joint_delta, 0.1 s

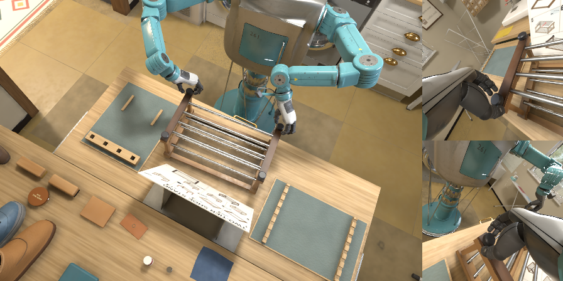R joints 98 44 -93 80 129 -83 -82, 475 -202 203, -1 1 -100, -42 91 1, 36, tips 15 21 124, 24 73 125, 6 73 125. L joints 113 33 -109 113 72 -101 132, 479 200 206, 0 0 -100, -58 -82 0, 37, tips 15 -21 124, 24 -72 126, 6 -73 125. Torso joints 344. Base. Camera 1139 114 1271, -41 -12 -90, -39 92 5

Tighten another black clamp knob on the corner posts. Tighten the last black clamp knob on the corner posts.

R505401486385499339275499t500501500i500499500m500500500 L541407428373668479683498t500498500i500502500m501501500 T501 B500500500
